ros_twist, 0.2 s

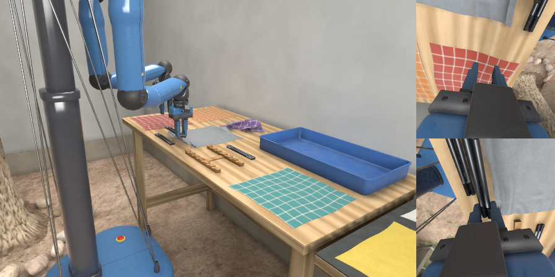R 340 -52 57, 0 0 -100, 100 0 0, 23. L 398 223 92, 0 1 -100, -100 0 0, 33. Base. Camera -265 -1200 478, 52 79 -32, 84 -54 1

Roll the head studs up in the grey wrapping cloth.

right_twist: {linear: {x: 0.032, y: 0.000, z: 0.008}, angular: {x: 0.00, y: 0.00, z: 0.00}}
right_gripper: {position: 0.000}
left_twist: {linear: {x: 0.000, y: 0.000, z: 0.000}, angular: {x: 0.00, y: 0.00, z: 0.00}}
left_gripper: {position: 0.033}
cmd_vel: {linear: {x: 0.000, y: 0.000}, angular: {z: 0.00}}
